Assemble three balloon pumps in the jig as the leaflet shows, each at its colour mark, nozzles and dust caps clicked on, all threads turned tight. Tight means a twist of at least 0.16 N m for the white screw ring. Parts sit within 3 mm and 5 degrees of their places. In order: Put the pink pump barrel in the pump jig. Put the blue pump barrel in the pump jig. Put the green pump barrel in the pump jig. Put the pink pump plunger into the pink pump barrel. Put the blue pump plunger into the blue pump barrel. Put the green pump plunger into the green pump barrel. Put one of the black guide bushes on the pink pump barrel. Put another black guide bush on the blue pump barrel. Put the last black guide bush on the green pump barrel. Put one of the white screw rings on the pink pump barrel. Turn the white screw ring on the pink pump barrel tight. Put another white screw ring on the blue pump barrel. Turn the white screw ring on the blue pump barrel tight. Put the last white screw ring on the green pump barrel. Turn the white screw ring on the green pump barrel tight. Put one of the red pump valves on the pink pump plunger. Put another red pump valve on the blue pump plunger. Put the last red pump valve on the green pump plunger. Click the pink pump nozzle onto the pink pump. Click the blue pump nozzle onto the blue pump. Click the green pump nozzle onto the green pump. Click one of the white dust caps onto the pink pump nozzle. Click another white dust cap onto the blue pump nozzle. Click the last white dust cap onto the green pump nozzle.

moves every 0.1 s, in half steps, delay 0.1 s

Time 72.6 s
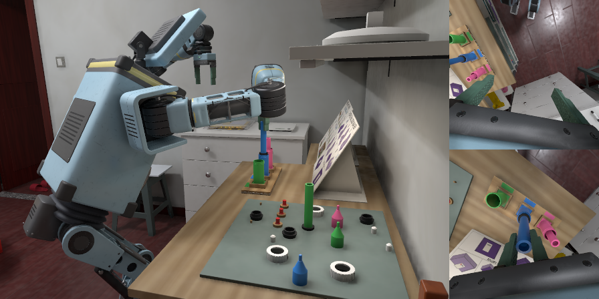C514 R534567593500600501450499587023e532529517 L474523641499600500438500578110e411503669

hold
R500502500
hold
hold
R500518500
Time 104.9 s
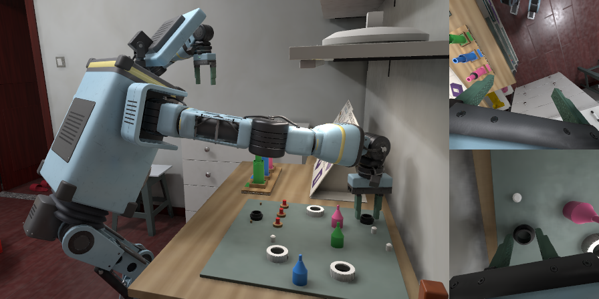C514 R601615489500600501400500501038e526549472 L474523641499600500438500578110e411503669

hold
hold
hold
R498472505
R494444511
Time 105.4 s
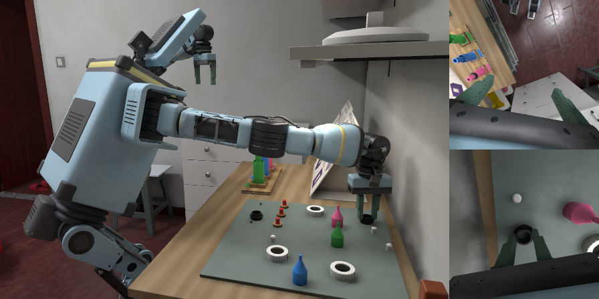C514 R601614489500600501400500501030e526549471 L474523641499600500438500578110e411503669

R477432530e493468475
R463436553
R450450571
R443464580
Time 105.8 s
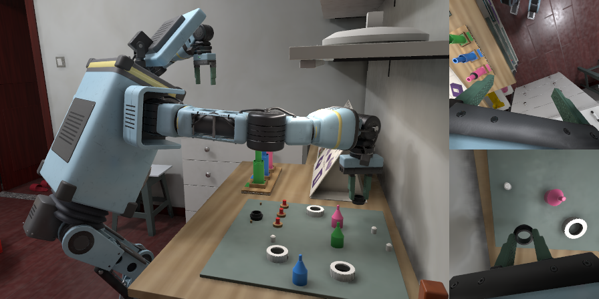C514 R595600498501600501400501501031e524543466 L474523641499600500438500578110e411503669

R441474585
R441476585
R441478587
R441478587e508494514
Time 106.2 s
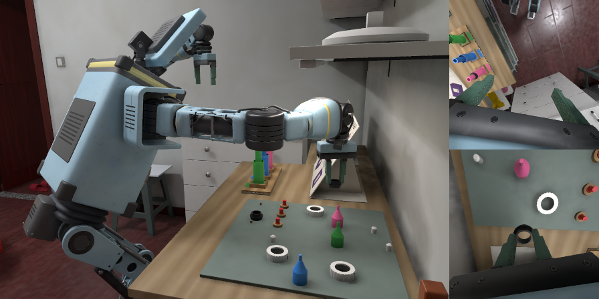C514 R582594515501600500400501501030e523542464 L474523641499600500438500578110e411503669

R442478589e513490523
R443476586
R445476585
R446474587
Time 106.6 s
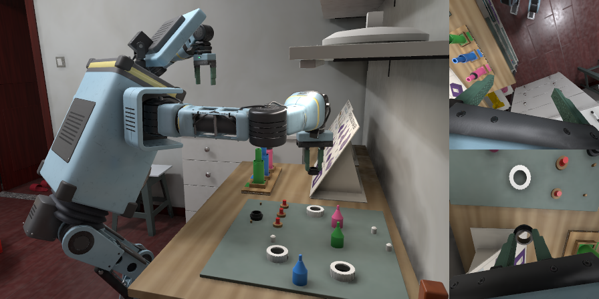C514 R569589534501600500400501501030e526540468 L474523641499600500438500578110e411503669

R446474589
R448474588e521490554
R448474588e520486559
R451472590
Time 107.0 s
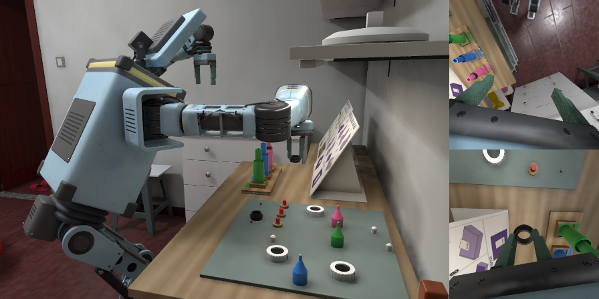C514 R557583553500600500400500501030e530539479 L474523641499600500438500578110e411503669

R451472590
R451472590
R452474591
R453476591
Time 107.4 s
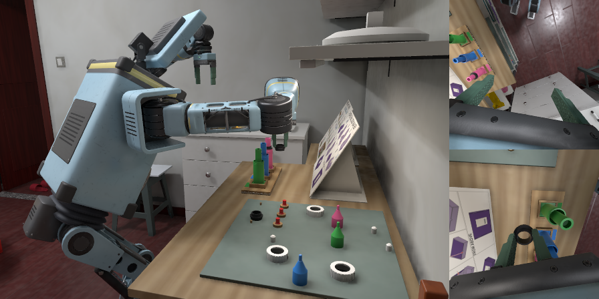C514 R546577572500600500400500501030e533537494 L474523641499600500438500578110e411504669

R455478590e500482584
R458484585e496484579
R466496567e495492564
R476512544e496502540
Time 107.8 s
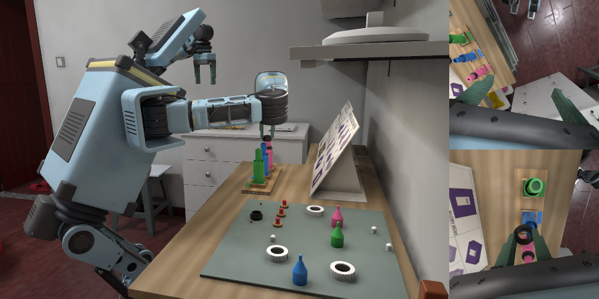C514 R536573591500600500400500501030e533534513 L474523641499600500438500579110e411503669

R491508521
R498504505
hold
hold
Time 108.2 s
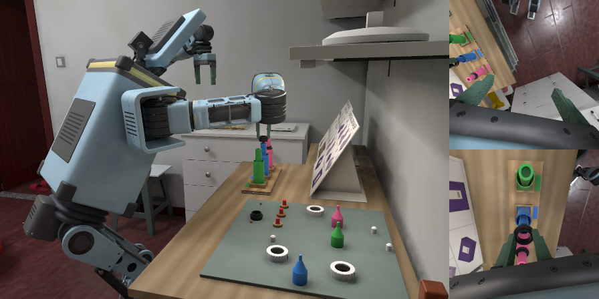C514 R534575595500600501400500501030e533534518 L474523641499600500438500578110e411503669

hold
R500504496
R500508494
R500508494
R500508496
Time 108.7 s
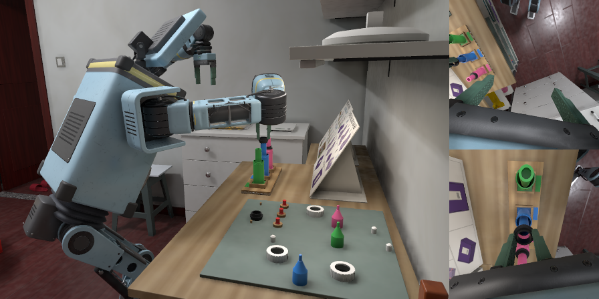C514 R534576594500600501400500501030e533535518 L474523641499600500438500579110e411503669

R501510497
R499512498
R500512500
R500512500
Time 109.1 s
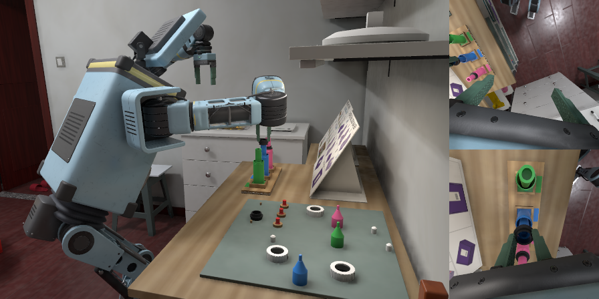C514 R534578593500600501400500501030e533536517 L474523641499600500438500579110e411503669

R500510500
R500510500
R500510500
R500512500
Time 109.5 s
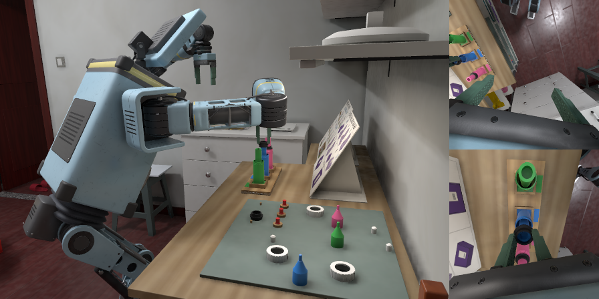C514 R534580593500600501400500501030e533537517 L474523641499600500438500578110e411503669

R500512500
R500512500
R500510500
R500510500
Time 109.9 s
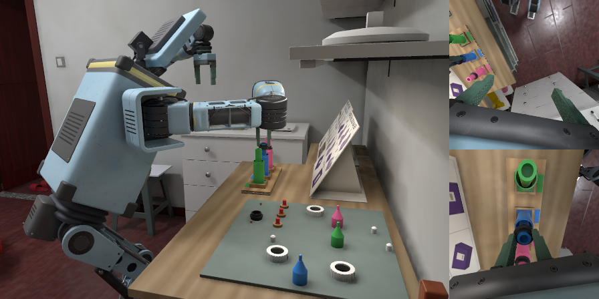C514 R534583593500600501400500501030e533538516 L474523641499600500438500578110e411503669

R499510498
R499512498
R500512500
R500510500
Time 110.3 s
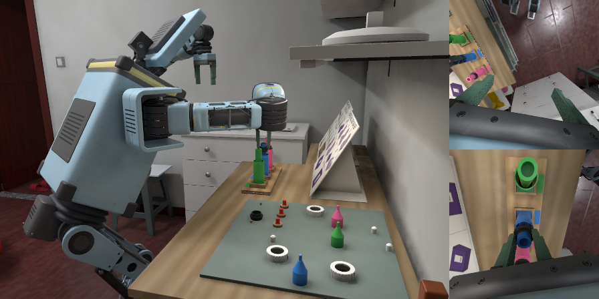C514 R534585593500600501400500501030e533539516 L474523641499600500438500578110e411503669

R500510500
R500510500
R500508500
hold
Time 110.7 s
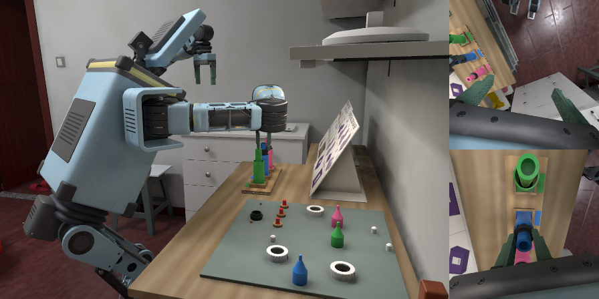C514 R534587593500600501400500501030e533541516 L474523641499600500438500578110e411503669

hold
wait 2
R502504499
R502506499
hold
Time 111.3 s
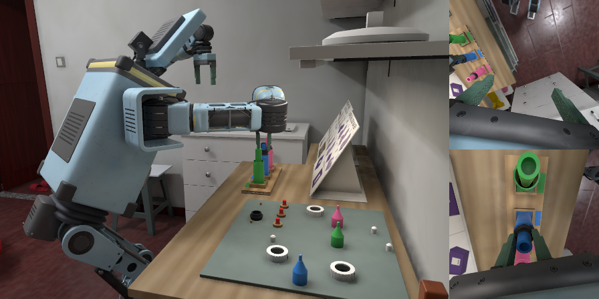C514 R534588593500600501400500501030e533541516 L474523641499600500438500578110e411503669

R500504500
R500506500
R500508500
R500508500
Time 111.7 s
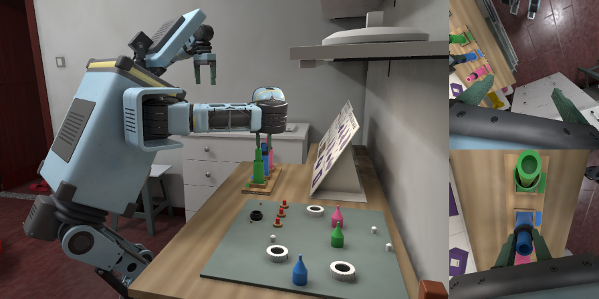C514 R534589593500600501400500501030e533542516 L474523641499600500438500578110e411503669

R500508500
hold
R500500500
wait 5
R500500500500500500516
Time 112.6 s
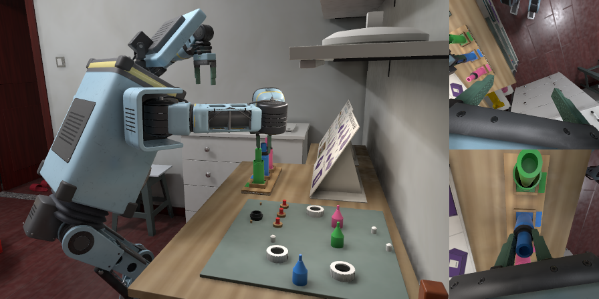C514 R534590593500600501400500501030e533542516 L474523641499600500438500578110e411503669

hold
hold
hold
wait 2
R499472498
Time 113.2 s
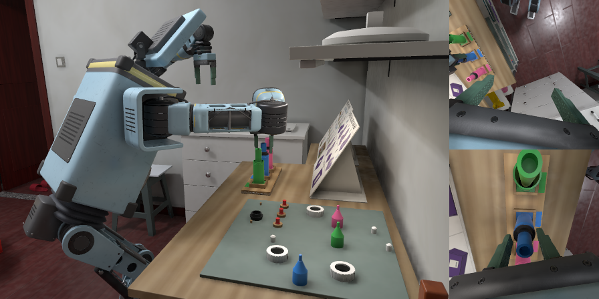C514 R534590593500600501400500501046e533542516 L474523641499600500438500578110e411503669

R498444490
R494434468
R488444442
R485464418
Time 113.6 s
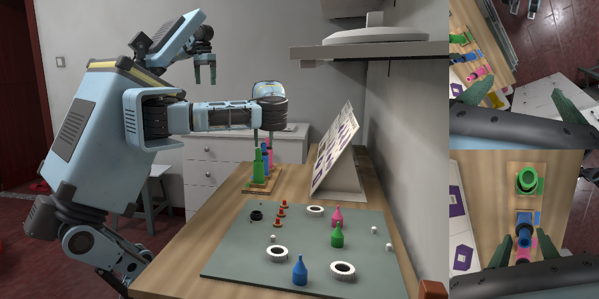C514 R533581590500600501400500501046e534538513 L474523641499600500438500578110e411503669

R483486401
R483500395e491500398
R484506392500500500497e482500393
R485514394e475506396
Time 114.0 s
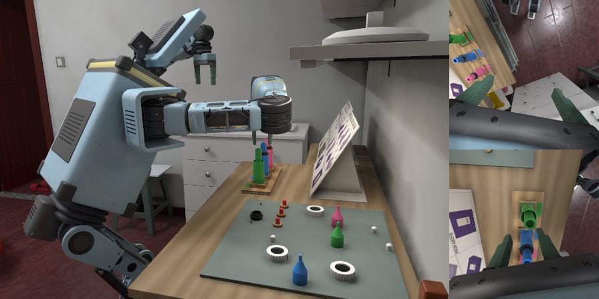C514 R530576570501600501400501501046e533537494 L474523641499600500438500579110e411504669

R487520394e467508397
R488524395e459506398
R488526395
R488528397
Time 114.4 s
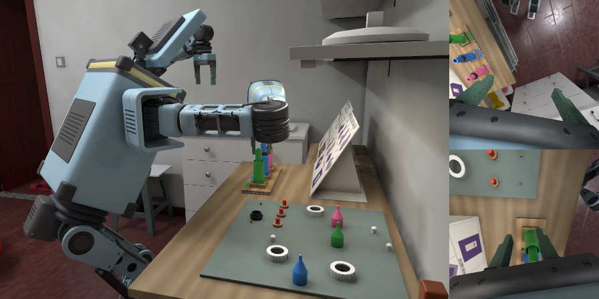C514 R528580547501600501400501501043e526538470 L474523641499600500438500578110e411503669

R486532398
R485532401
R483534401
R481536400
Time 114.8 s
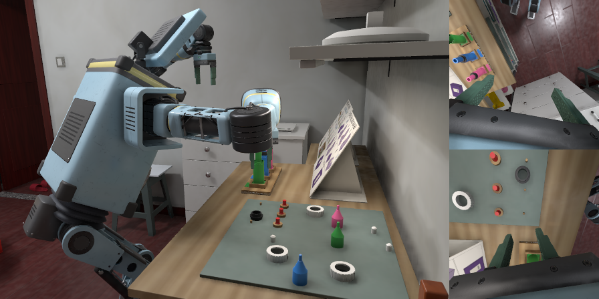C514 R526587525501600501400501501043e512539448 L474523641499600500438500579110e411503669

R480538403
R480552415e415492447
R483566434
R489566459
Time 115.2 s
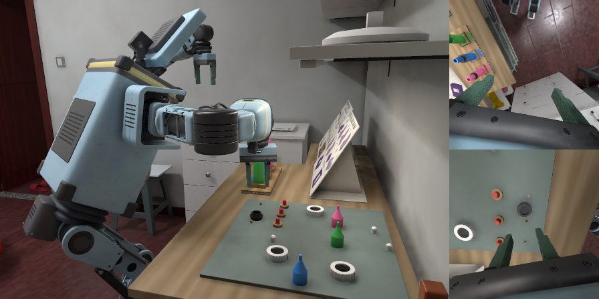C514 R522596504501600501400501501043e492536432 L474523641499600500438500579110e411503669

R495554481
R498530494
R500510500
hold
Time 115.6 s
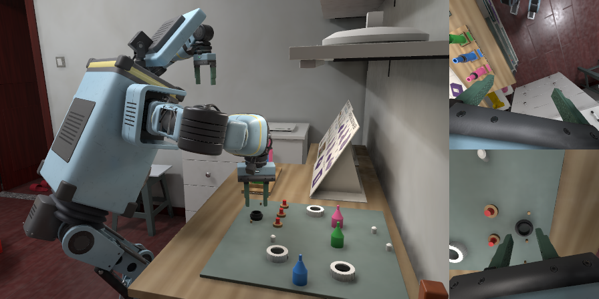C514 R520608499501600501400501501043e488535430 L474523641499600500438500578110e411503669

hold
R500516500
R500532500
R500534500
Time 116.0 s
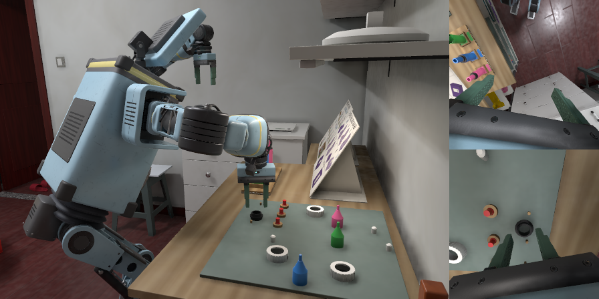C514 R520609499501600501400501501043e488535430 L474523641499600500438500578110e411503669

R500528500
R500514500500500500500
hold
hold
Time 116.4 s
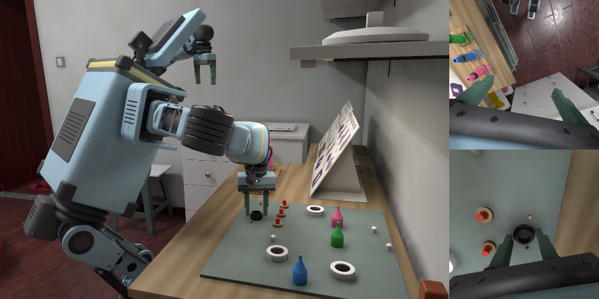C514 R520615499501600501400501501043e490536431 L474523641499600500438500578110e411503669

R500500500500500500460
R500500500500500500460
R500500500500500500460
R500500500500500500470
hold
